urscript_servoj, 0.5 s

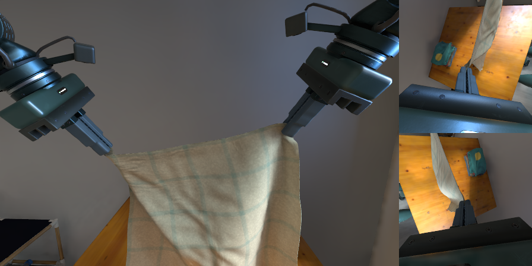R joints 151 47 -103 98 -56 83 -32, 412 -161 1223, 47 32 -82, 88 -12 46, 2. L joints 137 55 -91 102 -60 84 -36, 419 178 1188, 42 -41 -81, -90 -6 -44, 2. Torso joints 280. Base. Head 0 10. Camera 122 -1 1265, 98 0 -18, 0 -100 0
servoj([2.6440, 0.8222, -1.7898, 1.7158, -0.9726, 1.4554, -0.5662]) # right
rq_move(251) # right
servoj([2.3969, 0.9566, -1.5802, 1.7860, -1.0430, 1.4728, -0.6291]) # left
rq_move(250) # left
set_torso([0.280])
set_base([0.000, 0.000, 0.0000])
set_head([-0.0017, 0.1761])

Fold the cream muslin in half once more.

servoj([2.6266, 0.7150, -1.7521, 1.5121, -0.9595, 1.4840, -0.6235]) # right
rq_move(248) # right
servoj([2.2355, 1.1033, -1.6041, 1.9296, -0.9758, 1.1726, -0.6597]) # left
rq_move(248) # left
